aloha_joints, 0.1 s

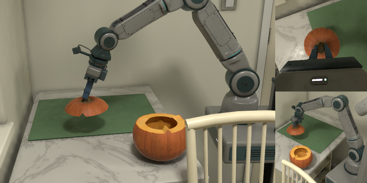R joints 5 28 18 92 -20 41 26, 666 78 160, 36 -1 -93, -6 -100 -1, 22. Torso joints 436. Base. Camera 501 1266 588, -2 -94 -33, -100 2 0
[0.079, 0.493, 0.319, 1.607, -0.345, 0.723, 0.460, 0.20, 0.436, 0.000, 0.000, 0.000]

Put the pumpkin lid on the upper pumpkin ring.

[0.194, 0.432, 0.458, 1.693, -0.293, 0.692, 0.211, 0.11, 0.436, 0.000, 0.000, 0.000]
